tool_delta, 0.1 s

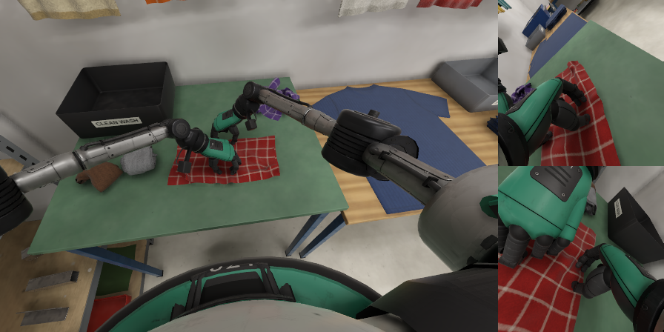R -81 548 482, 0 100 1, -100 0 -2, 28, tips 15 25 124, 24 68 125, 6 66 125, -10 40 66, -21 39 60. L -75 547 357, 1 100 1, -99 1 -15, 25, tips 15 -27 125, 24 -67 126, 7 -66 125, -10 -40 66, -21 -39 60. Base. Head -9 54. Camera 1423, 0 82 57, 100 0 0

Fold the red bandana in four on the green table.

R500499505500500500491t500505500i500496500m500495500r500500499l500500500 L501500504500500500490t500495500i500506500m500505500r500500500l500500500 B500500500
